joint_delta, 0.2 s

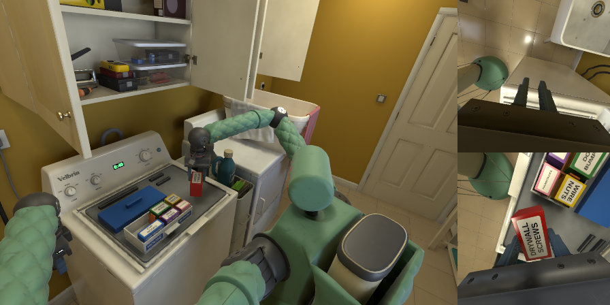R joints 115 20 -91 114 -66 87 -50, 557 108 159, 0 0 -100, 60 80 0, 54. L joints 40 124 -36 123 116 -84 -64, 414 656 148, 0 0 -100, 96 28 0, 20. Torso joints 544. Base. Camera -169 602 785, 64 -60 -48, -64 -76 10

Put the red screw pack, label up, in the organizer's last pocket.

R511459499471512494560497 L500500500499500500499500 B500500500
